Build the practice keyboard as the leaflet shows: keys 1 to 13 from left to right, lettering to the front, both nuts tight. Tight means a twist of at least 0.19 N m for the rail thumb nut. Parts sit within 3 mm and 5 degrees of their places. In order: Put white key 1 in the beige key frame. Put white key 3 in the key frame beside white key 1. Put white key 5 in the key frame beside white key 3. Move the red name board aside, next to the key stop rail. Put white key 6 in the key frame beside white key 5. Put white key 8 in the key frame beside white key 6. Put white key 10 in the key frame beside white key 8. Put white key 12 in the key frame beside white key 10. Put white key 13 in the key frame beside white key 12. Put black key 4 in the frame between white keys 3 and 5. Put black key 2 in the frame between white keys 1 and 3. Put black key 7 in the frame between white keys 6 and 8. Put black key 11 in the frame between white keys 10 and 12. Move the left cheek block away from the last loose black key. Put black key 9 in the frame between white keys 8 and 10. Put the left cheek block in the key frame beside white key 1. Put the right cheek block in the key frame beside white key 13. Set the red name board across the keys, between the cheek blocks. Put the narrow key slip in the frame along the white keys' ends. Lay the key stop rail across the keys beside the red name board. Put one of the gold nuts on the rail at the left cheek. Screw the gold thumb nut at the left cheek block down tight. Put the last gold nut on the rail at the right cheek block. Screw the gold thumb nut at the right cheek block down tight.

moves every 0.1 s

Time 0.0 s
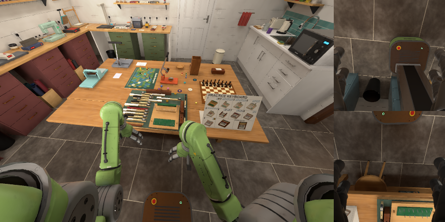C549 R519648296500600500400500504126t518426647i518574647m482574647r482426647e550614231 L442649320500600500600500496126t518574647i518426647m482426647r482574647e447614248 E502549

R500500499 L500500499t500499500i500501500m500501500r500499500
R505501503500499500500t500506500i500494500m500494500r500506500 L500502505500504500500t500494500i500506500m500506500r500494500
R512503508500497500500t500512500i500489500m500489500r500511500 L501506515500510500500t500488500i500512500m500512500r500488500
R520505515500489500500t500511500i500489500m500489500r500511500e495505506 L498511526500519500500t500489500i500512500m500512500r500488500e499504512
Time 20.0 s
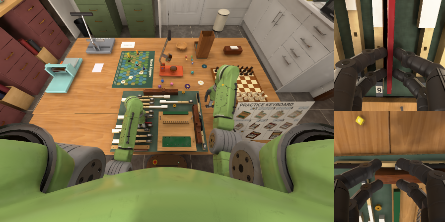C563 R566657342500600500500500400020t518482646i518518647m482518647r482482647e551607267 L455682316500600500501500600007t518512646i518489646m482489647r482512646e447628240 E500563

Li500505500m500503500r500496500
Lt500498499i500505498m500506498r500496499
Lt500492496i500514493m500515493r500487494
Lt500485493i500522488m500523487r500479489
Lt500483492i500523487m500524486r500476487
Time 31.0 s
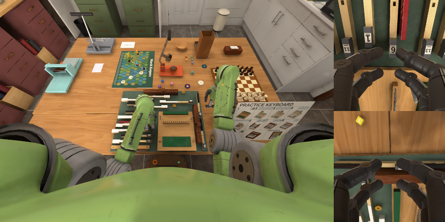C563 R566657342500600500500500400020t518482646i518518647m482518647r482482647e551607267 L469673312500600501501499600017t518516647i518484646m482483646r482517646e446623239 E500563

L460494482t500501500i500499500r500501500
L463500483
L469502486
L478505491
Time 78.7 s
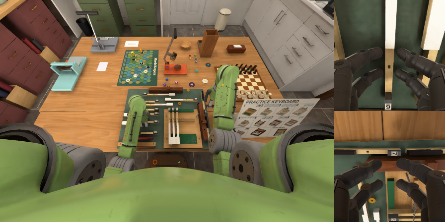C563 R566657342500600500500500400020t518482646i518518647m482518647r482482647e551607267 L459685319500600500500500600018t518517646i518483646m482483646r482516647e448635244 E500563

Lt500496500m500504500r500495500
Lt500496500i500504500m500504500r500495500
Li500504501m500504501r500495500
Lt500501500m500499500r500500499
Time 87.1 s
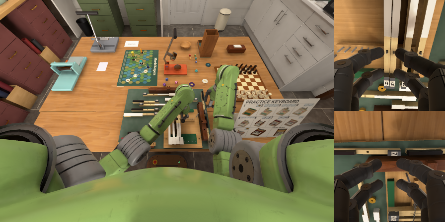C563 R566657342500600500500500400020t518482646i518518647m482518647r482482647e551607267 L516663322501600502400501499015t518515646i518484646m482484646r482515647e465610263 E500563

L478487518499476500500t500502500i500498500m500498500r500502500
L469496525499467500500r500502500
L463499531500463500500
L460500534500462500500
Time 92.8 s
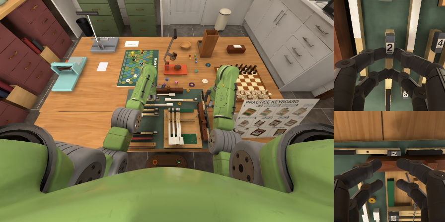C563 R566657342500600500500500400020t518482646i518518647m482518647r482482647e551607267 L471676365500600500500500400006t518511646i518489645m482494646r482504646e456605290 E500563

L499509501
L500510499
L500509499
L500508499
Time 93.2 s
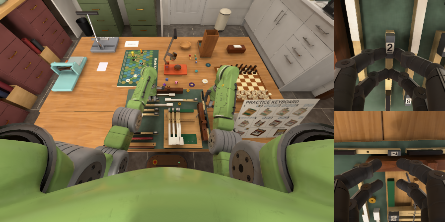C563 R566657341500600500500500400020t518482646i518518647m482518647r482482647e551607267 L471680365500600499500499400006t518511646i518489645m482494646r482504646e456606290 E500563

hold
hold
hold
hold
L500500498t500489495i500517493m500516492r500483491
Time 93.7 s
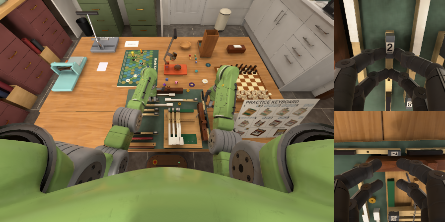C563 R566657342500600500500500400020t518482646i518518647m482518647r482482647e551607267 L471681366500600500500500400006t518511646i518489645m482494646r482504646e456607291 E500563

Lt501500500i500501500m500501500r500499500
Lt500501500i500499500m500499500r500501500
Lt500502500i500499500m500499500r500502500
L499499499t500502499i500499499m500499499r500502499
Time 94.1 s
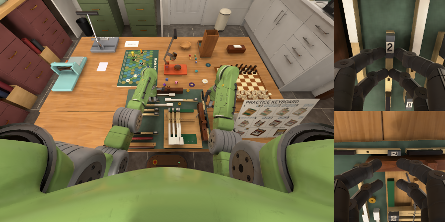C563 R566657342500600500500500400020t518482646i518518647m482518647r482482647e551607267 L471682366500600500500500400011t518514646i518487646m482492646r482507646e456607290 E500563

Lt500502499i500498499m500498499r500502499
Lt500503500i500496500m500497500r500503500
Lt500502500i500497500m500497500
Lt500501501m500494501r500508501
Lm500494501
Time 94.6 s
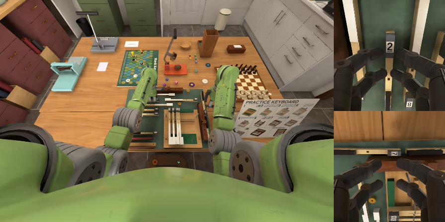C563 R566657342500600500500500400020t518482646i518518647m482518647r482482647e551607267 L471682365500600500500500400016t518516646i518484646m482489646r482510646e456607290 E500563

Li500500501
Lm500497500r500503500
hold
hold
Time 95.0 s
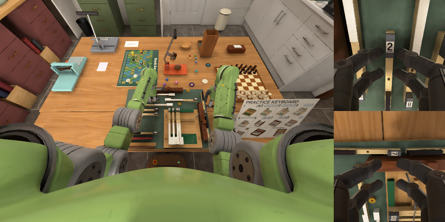C563 R566657342500600500500500400020t518482646i518518647m482518647r482482647e551607267 L471682365500600500500500400017t518516646i518484647m482484646r482516647e456607290 E500563

L500492499
L499484498
L497480491
L494481484
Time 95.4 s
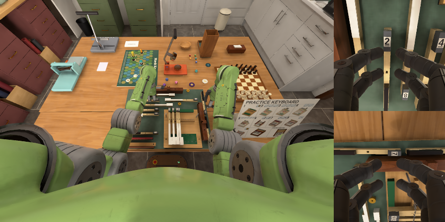C563 R566657341500600500500500400020t518482646i518518647m482518647r482482647e551607267 L470676363500600500499500400017t518516646i518484647m482484646r482516647e456605288 E500563

L492487479
L491494477500500500500t500502500i500498500m500498500r500502500
L492501481
L495504487
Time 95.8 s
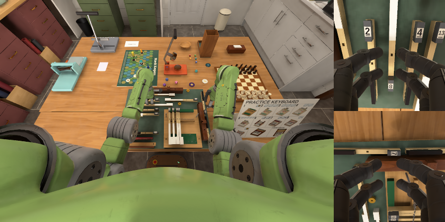C563 R566657342500600500500500400020t518482646i518518647m482518647r482482647e551607267 L467673356500600501499501400019t518518646i518483647m482482646r482518647e454606280 E500563

hold
L499501498
hold
hold
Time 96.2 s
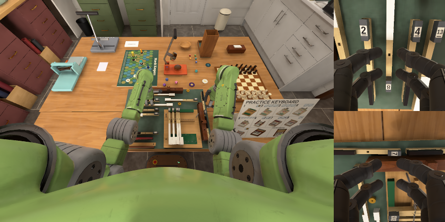C563 R566657342500600500500500400020t518482646i518518647m482518647r482482647e551607267 L466674355500600500499500400020t518518646i518482647m482482646r482518647e453607278 E500563

L499509499
L499518499
L499520499
L500517499
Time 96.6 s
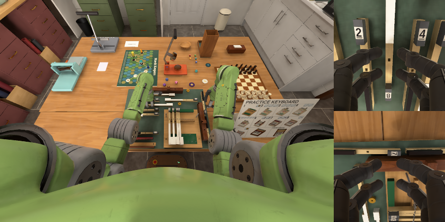C563 R566657342500600500500500400020t518482646i518518647m482518647r482482647e551607267 L466681355500600500499500400020t518518646i518482647m482482646r482518647e454609279 E500563

L500515499
L500513499
L500507499
hold
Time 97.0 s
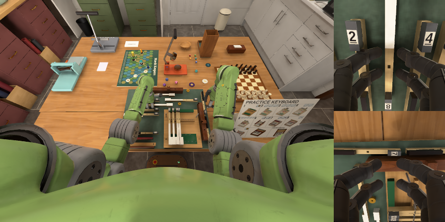C563 R566657342500600500500500400020t518482646i518518647m482518647r482482647e551607267 L466686355500600500499500400020t518518646i518482647m482482646r482518647e454611280 E500563

hold
Lt500498500i500503500m500502500r500497500
Lt500495500i500506500m500505500r500495500
hold
Lt500495500i500506500m500505500r500495500
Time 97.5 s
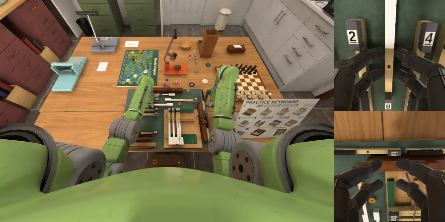C563 R566657342500600500500500400020t518482646i518518647m482518647r482482647e551607267 L466686355500600500499500400012t518514646i518486647m482486646r482514647e454611279 E500563

Lt500495500i500503500m500505500r500495500
Lt500500501i500501499m500505500r500495500
Lt500497498i500507497m500505498r500494498
Lt500490495i500517492m500514493r500486493
Lt500484492i500525488m500523488r500478488
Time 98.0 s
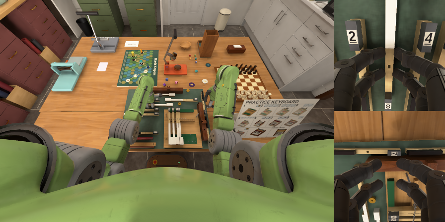C563 R566657342500600500500500400020t518482646i518518647m482518647r482482647e551607267 L466686355500600500499500400009t518513647i518487647m482487647r482512647e454611280 E500563

Lt500483492i500525487m500524488r500476487
Li500524488m500523488r500477488
hold
hold
L500489499
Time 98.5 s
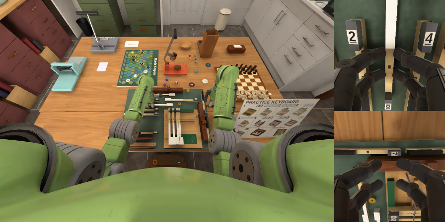C563 R566657342500600500500500400020t518482646i518518647m482518647r482482647e551607267 L466686355500600500499500400007t518512646i518489646m482488646r482511646e454611279 E500563

L500477499
L500464499
L501456498
L506451495
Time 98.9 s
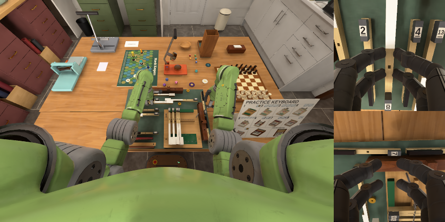C563 R566657342500600500500500400020t518482646i518518647m482518647r482482647e551607267 L467673355500600501499501400007t518512646i518489646m482488646r482511646e453606278 E500563

Re500499501 L514455490499504500500e504489497
L523471486499516500500
L529488482499528501500
L537497477499534501500
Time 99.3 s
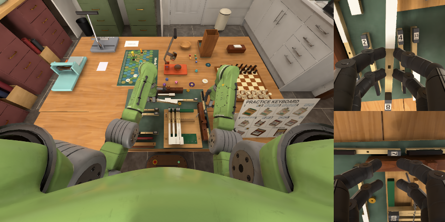C563 R566657342500600500500500400020t518482646i518518647m482518647r482482647e551606267 L474660351500600501485501401007t518512646i518489646m482488646r482511646e456603275 E500563

L543500474499535500500
L545500472499535500500
L545500471500535500500
L546500472500535499500
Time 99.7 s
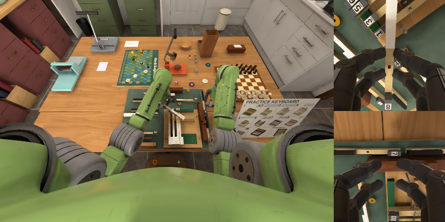C563 R566657342500600500500500400020t518482646i518518647m482518647r482482647e551606267 L494660339499600501433500425007t518512646i518489646m482488646r482511646e460605269 E500563

L546500472499535499500
L545500472499535500500
L544500473500535500500
L537500477500534500500
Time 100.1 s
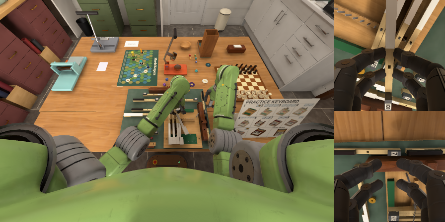C563 R566657342500600500500500400020t518482646i518518647m482518647r482482647e551606267 L513660328499600501405500468007t518512646i518489646m482488646r482511646e466606267 E500563

L530500481500532499500
L524507485499522499500
L519513488500510499500
L511518492
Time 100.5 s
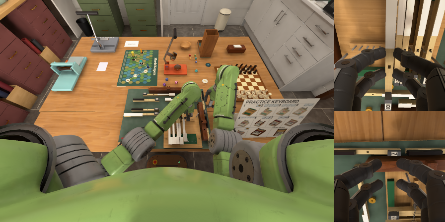C563 R566657342500600500500500400020t518482646i518518647m482518647r482482647e551606267 L524663321500600500400500500007t518512646i518489646m482488646r482511646e470608266 E500563

L504516496
L500510498
L499503499500500500500
hold
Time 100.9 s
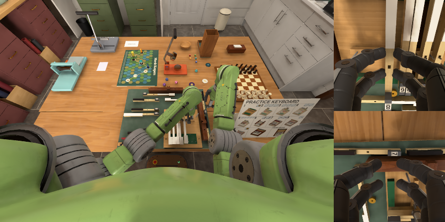C563 R566657342500600500500500400020t518482646i518518647m482518647r482482647e551606267 L525668320500600500400500500007t518512646i518489646m482488646r482511646e470610266 E500563

hold
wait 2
L499500499
L499502499
L499503499500499500500
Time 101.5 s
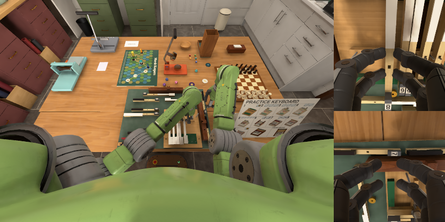C563 R566657342500600500500500400020t518482646i518518647m482518647r482482647e551606267 L525668320500600500400500500007t518512646i518489646m482488646r482511646e470610266 E500563

L499503499i500523489
L499503499500499500500
L499504499
L499505500
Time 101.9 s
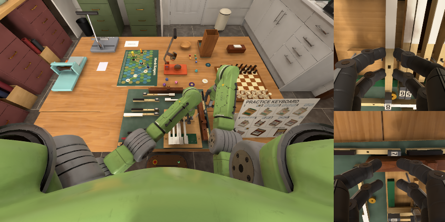C563 R566657342500600500500500400020t518482646i518518647m482518647r482482647e551606267 L525670320500600500400500499007t518511646i518489646m482488646r482511646e471610266 E500563

L499505499
L499504499
L499504499
L499503499
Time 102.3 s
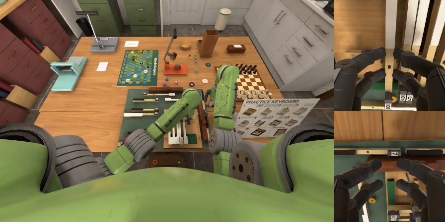C563 R566657342500600500500500400020t518482646i518518647m482518647r482482647e551606267 L525673320500600500400500499007t518511646i518489646m482488646r482511646e471611266 E500563

L499503499501500499500
L499503499
hold
hold
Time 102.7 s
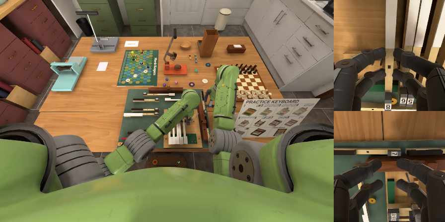C563 R566657342500600500500500400020t518482646i518518647m482518647r482482647e551606267 L525674320500600500400500499007t518511646i518489646m482488646r482511646e470612266 E500563

Lt500484492i500522490m500522489
Lt500492497i500511496m500511496r500489495
Lt500501500i500501500m500500501r500500501
Li500499500m500499500r500501500
Lt500502500i500499500m500499500r500501500
